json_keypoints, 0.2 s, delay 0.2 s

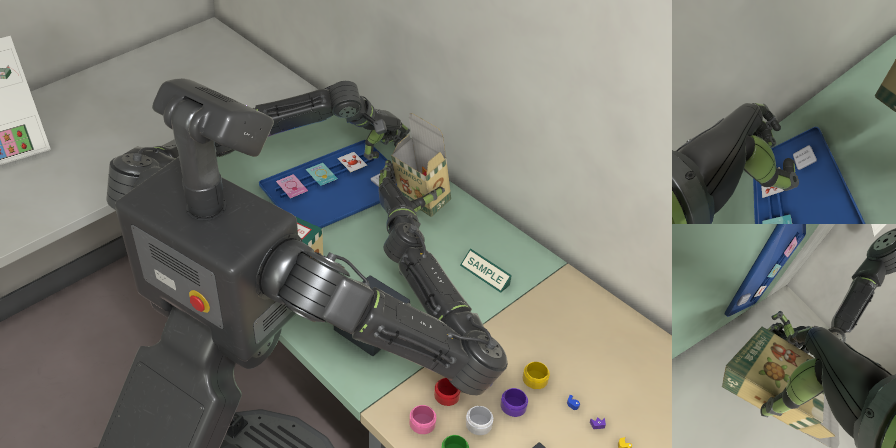R 520 -111 181, 100 -1 -1, 1 99 -13, 96, tips 16 -12 123, 21 105 124, 4 100 126, -13 99 122, -28 105 102. L 642 52 107, 1 -2 -100, -96 27 -2, 31, tips 16 -15 107, 16 -79 108, 6 -43 74, -10 -40 66, -21 -39 60. Base. Camera -682 -845 1396, 57 45 -69, 61 -79 -2
{"right": {"points": [400.4, -109.4, 182.2, 519.9, -168.0, 188.6, 520.8, -53.0, 173.6], "thumb": [16.0, -12.0, 122.8], "index": [21.1, 105.1, 123.9], "middle": [4.2, 100.4, 126.0], "ring": [-12.9, 99.2, 121.8], "little": [-28.1, 104.6, 102.1]}, "left": {"points": [640.6, 53.8, 227.1, 617.7, 58.6, 106.7, 666.7, 44.6, 107.6], "thumb": [15.8, -15.2, 107.3], "index": [15.7, -79.2, 107.9], "middle": [6.3, -43.1, 73.8], "ring": [-9.7, -39.8, 65.9], "little": [-21.4, -39.2, 59.7]}, "base": [0.0, 0.0, 0.000]}

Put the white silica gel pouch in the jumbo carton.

{"right": {"points": [413.1, -110.1, 170.4, 529.7, -163.8, 197.0, 533.6, -59.8, 181.3], "thumb": [14.7, -1.1, 125.8], "index": [20.7, 97.1, 126.0], "middle": [4.5, 94.7, 126.1], "ring": [-12.6, 96.2, 122.6], "little": [-28.2, 104.7, 102.3]}, "left": {"points": [651.0, 67.8, 193.0, 626.8, 74.7, 72.8, 676.2, 60.5, 73.1], "thumb": [15.8, -14.8, 107.3], "index": [15.6, -79.3, 107.7], "middle": [6.3, -43.7, 73.3], "ring": [-9.7, -39.8, 66.0], "little": [-20.8, -39.2, 59.1]}}
